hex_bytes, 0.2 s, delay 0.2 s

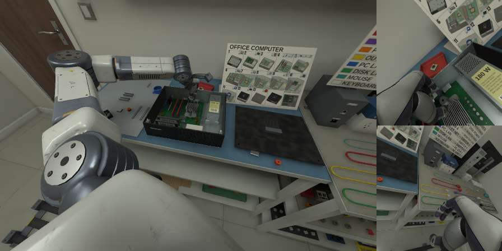R 454 321 -6, 0 100 0, 71 0 70, 37, tips 15 20 124, 24 73 125, 6 73 125, -10 40 66, -22 39 60. L 27 432 583, 1 100 -1, -34 -1 -94, 13, tips 15 -27 124, 15 -67 125, 6 -43 74, -10 -41 66, -21 -40 59. Base. Head 45 48. Camera 507, 0 74 67, 100 0 0

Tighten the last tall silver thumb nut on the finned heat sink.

8008008008008008009C28008008008008008008008008008008008008008008008038007FC7F6804264DBE800800800800800800800800800800800800800800800800800800800800
